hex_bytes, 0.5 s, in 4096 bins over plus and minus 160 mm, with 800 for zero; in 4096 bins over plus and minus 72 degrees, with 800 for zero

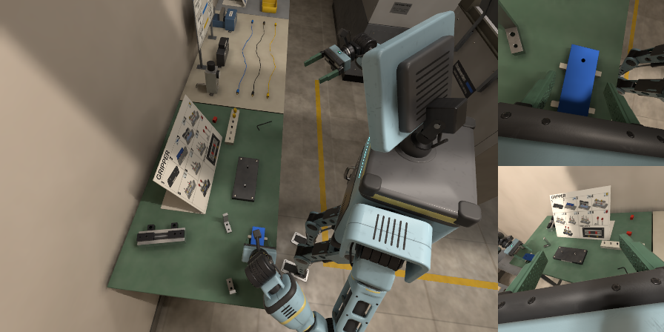R 292 582 808, -87 36 -34, -33 9 94, 110. L 93 927 230, 6 81 58, 99 1 -11, 74. Base. Camera 984, 5 85 53, 100 -6 0

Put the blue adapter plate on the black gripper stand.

8008008008008008000007407F09047F17EE80753C800800800
